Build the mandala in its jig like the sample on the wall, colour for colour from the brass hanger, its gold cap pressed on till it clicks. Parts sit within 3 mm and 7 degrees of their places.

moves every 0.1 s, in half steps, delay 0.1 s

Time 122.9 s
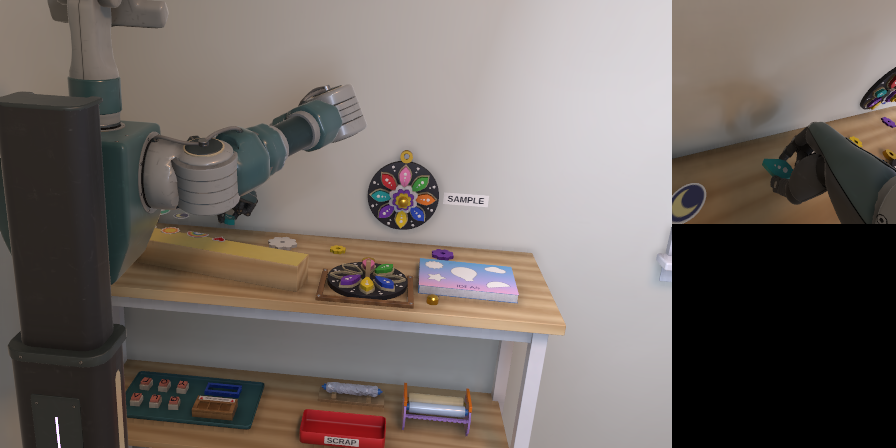C520 R443642641476593528576500565013t515526625i515563626m507545565r490541558l478541553e501564574

R535500469501538498500
R535500469502538501500
R537500470502538501500
R537498470500540500500
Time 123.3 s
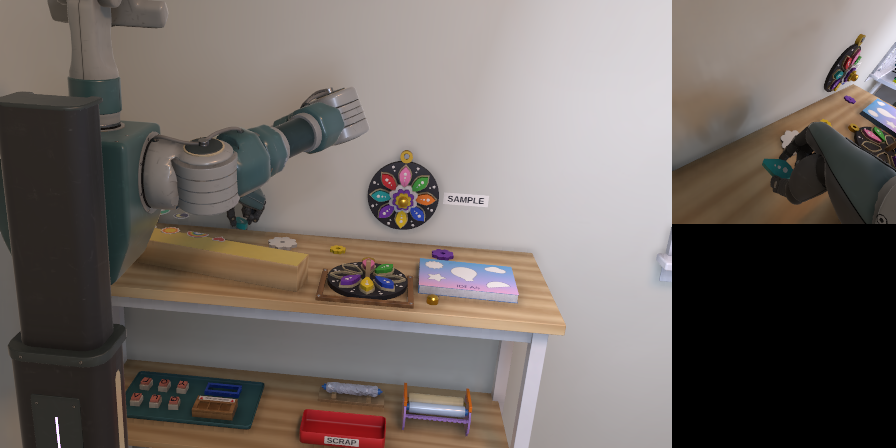C520 R452642635484592535591500541013t515526625i515563626m507545565r490541558l478541553e503565573

R537498470501540498500
R535500469501538498500
R537500470501538498500
R535498471500538500500
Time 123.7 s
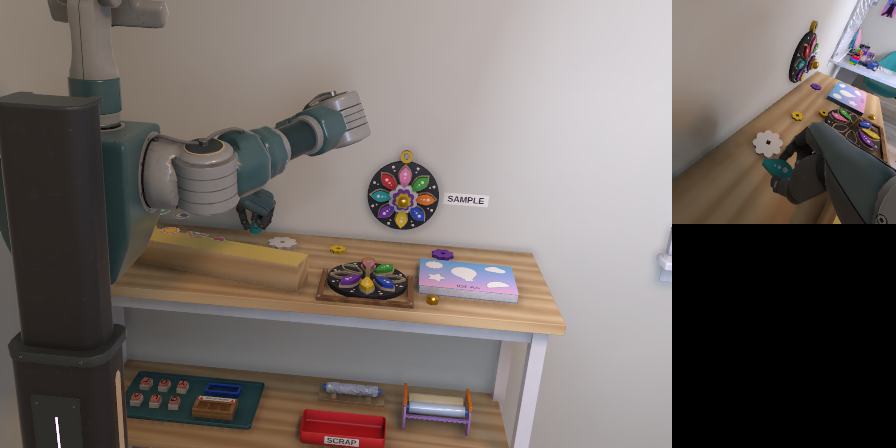C520 R461642629495592539599500513013t515526625i515563626m507545565r490541558l478541553e504566572

R535498471500540500500
R537500470501540498500e505502496
R537500470501538498500
R535498471501538498500
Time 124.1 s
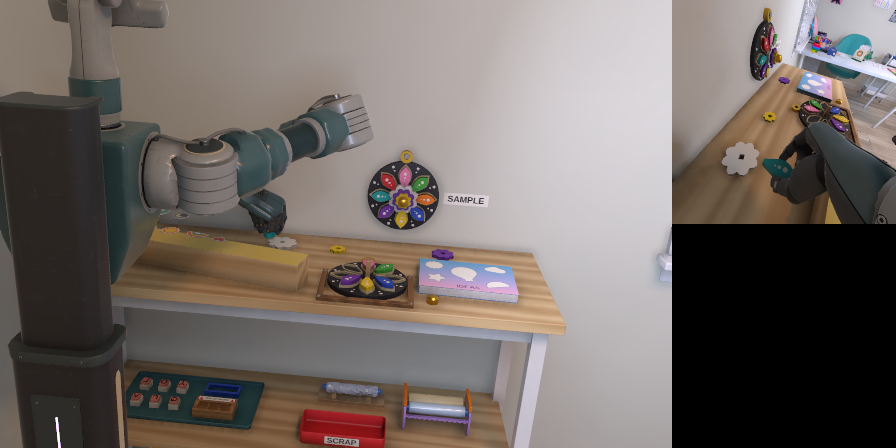C520 R470642623507592539599500484013t515526625i515563626m507545565r490541558l478541553e505568571

R535498471503540500500
R535500471501540498500e507492493
R535500471501538498500e505484494
R534498473501538498500e509492491
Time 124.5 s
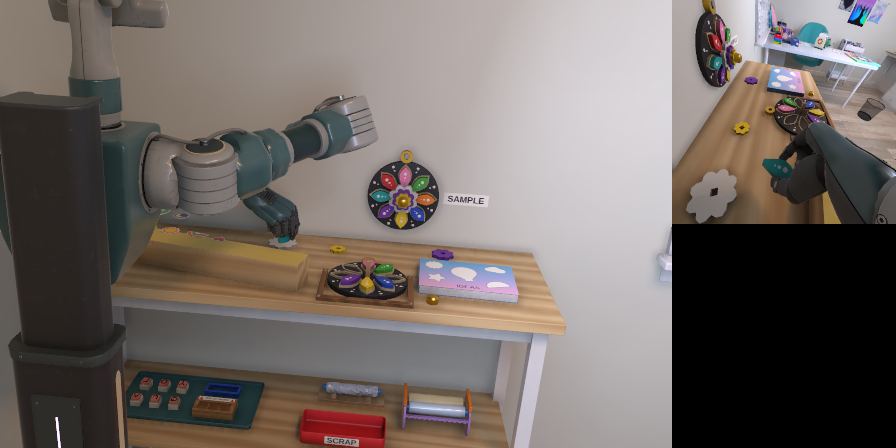C520 R478642616519591537590500456013t515526625i515563626m507545565r490541558l478541553e507568570

R537498470501540498500
R538498471501540498500e515500486
R537500472501538498500e507488490
R534498473501538498500e512492487
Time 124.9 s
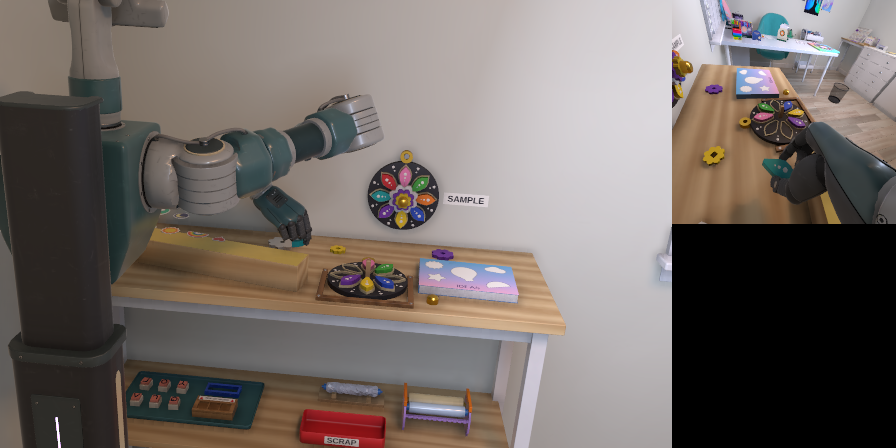C520 R487642610529590531573500432013t515526625i515563626m507545565r490541558l478541553e510567567

R534498473501538498500e516502484
R537500472498538499500e517504483
R538498471500540497500e517508483
R537498472501540498500
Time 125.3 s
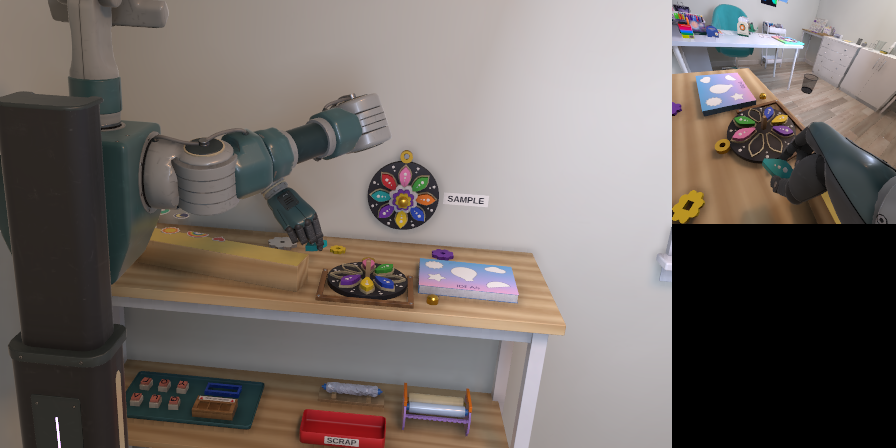C520 R496642604538590522550500414013t515526625i515563626m507545565r490541558l478541553e513566564

R537498472501538498500
R537502472500538497500
R536504474500538497500
R534512477501538498500
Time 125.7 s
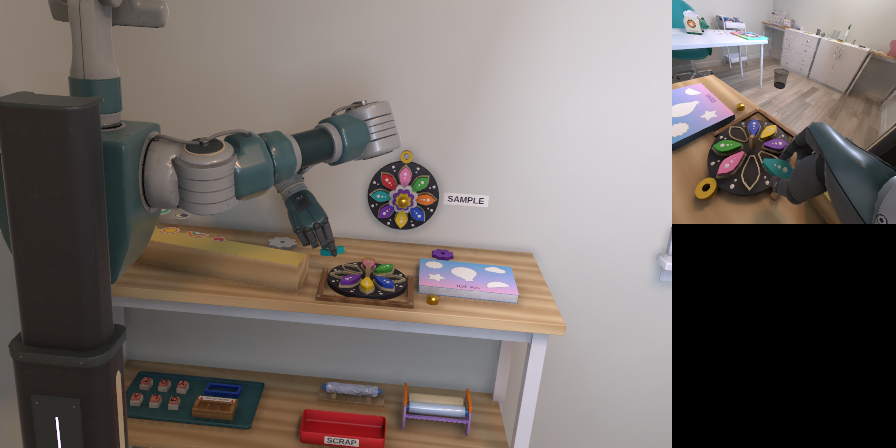C520 R503642599543590512527500404013t515526625i515563626m507545565r490541558l478541553e517568559

R530520479501538498500
R521520485501532498500
R510516490501524498500
R502508494
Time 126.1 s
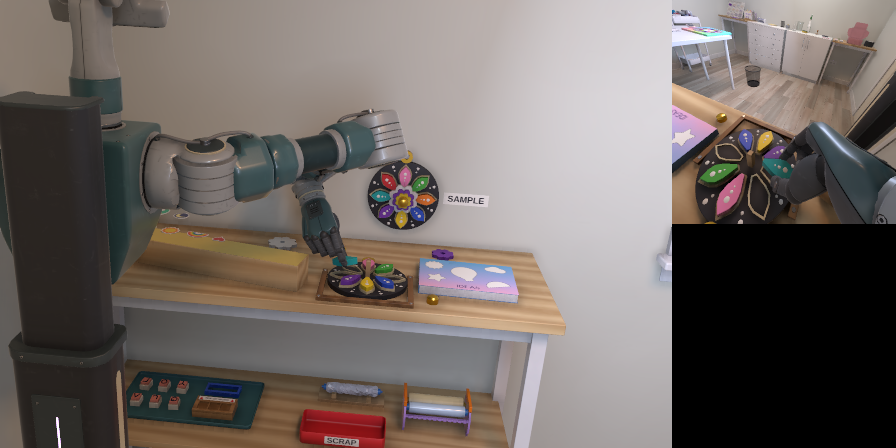C520 R511646594546589499498500400013t515526625i515563626m507545565r490541558l478541553e520571556

hold
R498498499500500500500
hold
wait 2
R497502500
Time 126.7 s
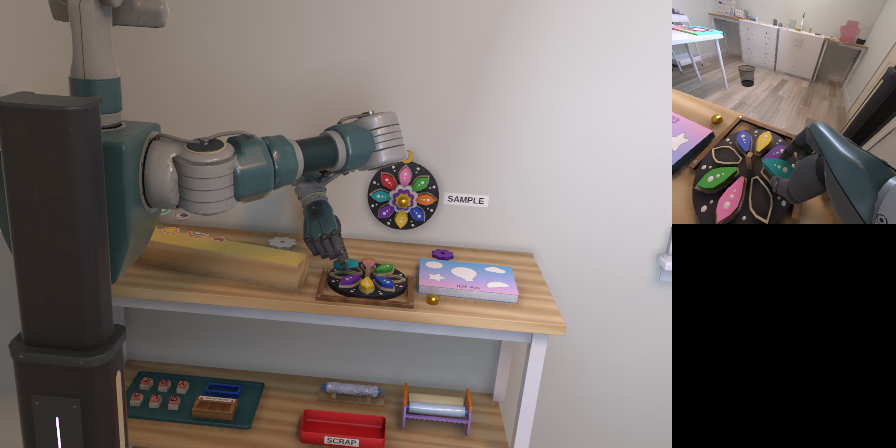C520 R511647594546589498494500400013t515526625i515563626m507545565r490541558l478541553e520572556

R496506502
R497510500
R498510499
R498510499
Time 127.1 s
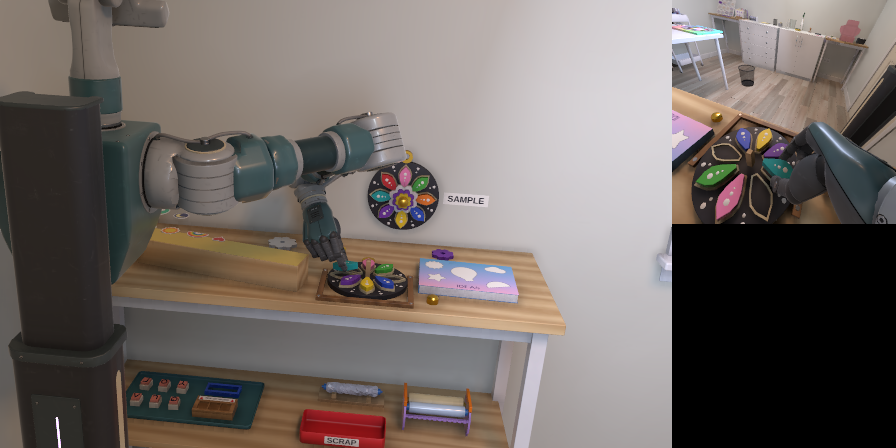C520 R511649595546589498494500400013t515526625i515563626m507545565r490541558l478541553e520573557

R498510499
R497510498
R496506499
R496502499
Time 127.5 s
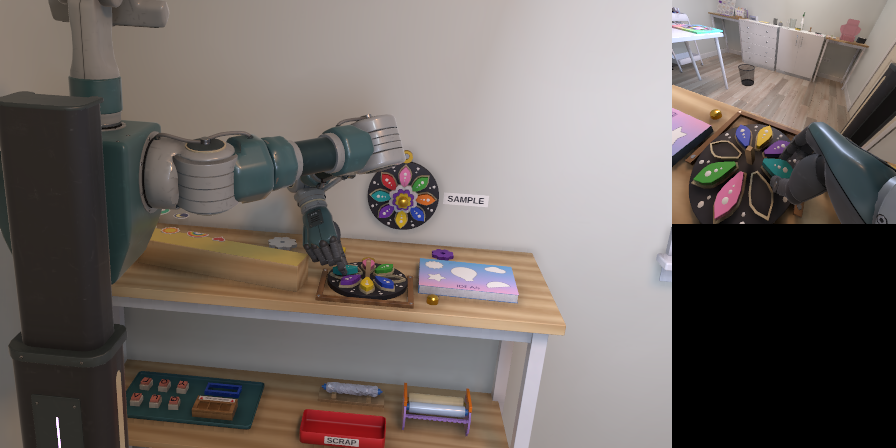C520 R511651595546589498494500400013t515526625i515563626m507545565r490541558l478541553e519574558

R496502499500500503500
R497502498500500507500
R500500497501500513500
R501500498503500517500
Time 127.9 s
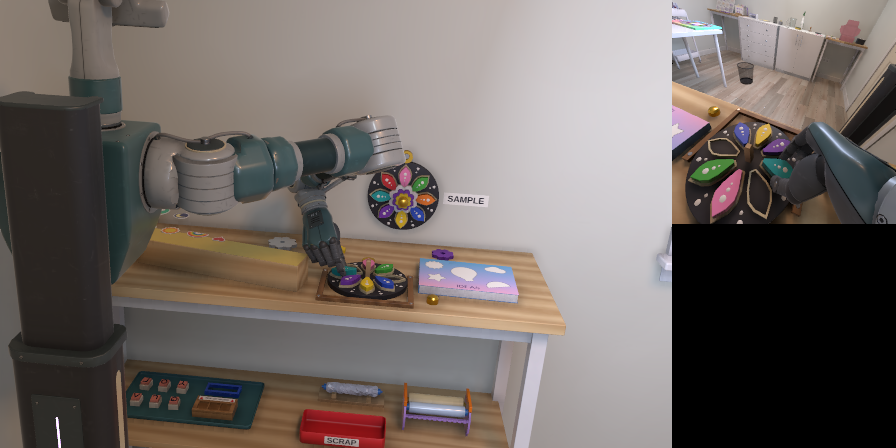C520 R510652595542591497495500400013t515527625i515564626m507545565r490541558l478541553e520574557

R503502500502500514500t501505499i501495499r500501500
Rt500501500i500499500r500501500
Rt500499500i500501500r500499500
R497498498500500500500t500498500i500501500r500499500
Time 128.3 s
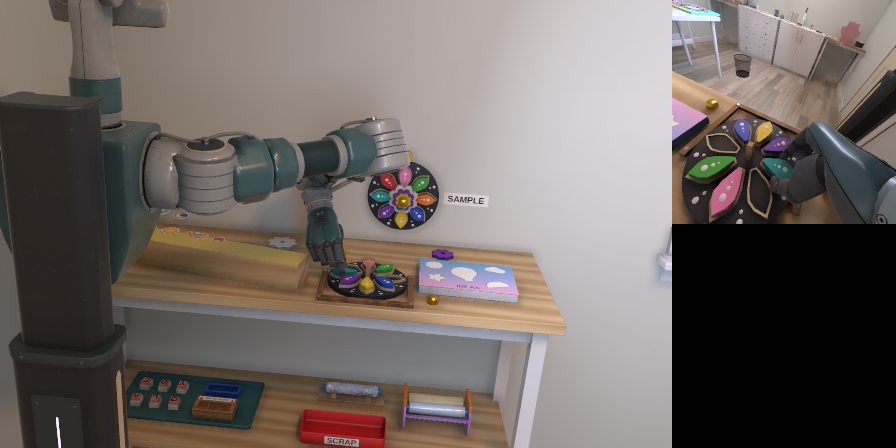C520 R511652595535594498495500400014t515526625i515565626m507545565r490542558l478541553e521574555

Rt500497500i500502500
Rt500497500i500503500
Rt500495500i500506499m500499503r500500502l500500502
Ri500504499m500498504r500500504
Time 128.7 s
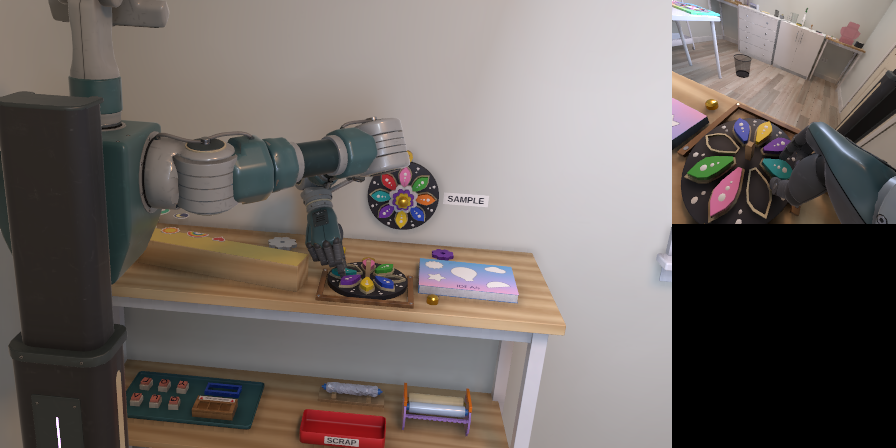C520 R511652595535594498495500400017t515524625i515567626m507545565r490541558l478541553e521574555

Rm500500503l501497503
Rm499500506l501498503
Rm499500506r500500502l500500503
Rm500500502r500500502l500500503
